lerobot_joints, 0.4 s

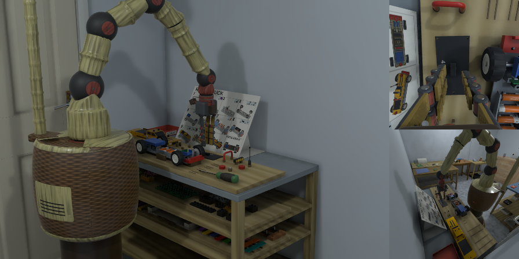R joints 29 19 35 94 0 33 75, 501 -256 86, -1 0 -100, -97 23 1, 26. Torso joints 250. Camera -1469 -1260 697, 85 46 -25, 47 -88 -1
{"j1.pos": 28.5, "j2.pos": 18.9, "j3.pos": 34.6, "j4.pos": 93.9, "j5.pos": -0.2, "j6.pos": 33.0, "j7.pos": 74.7, "grip.pos": 20, "t1.pos": 250.1}

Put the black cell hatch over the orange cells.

{"j1.pos": 28.4, "j2.pos": 19.6, "j3.pos": 35.2, "j4.pos": 93.6, "j5.pos": -0.6, "j6.pos": 31.6, "j7.pos": 76.4, "grip.pos": 20, "t1.pos": 250.1}
